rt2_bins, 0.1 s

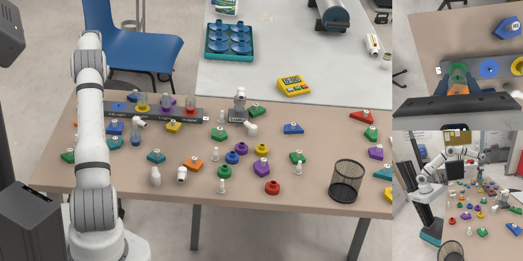R 580 465 70, 1 1 -100, 48 -88 -1, 40. Base. Camera -646 -695 1109, 70 41 -58, 54 -84 5

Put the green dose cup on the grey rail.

0 128 128 130 128 128 128 128 128 128 128
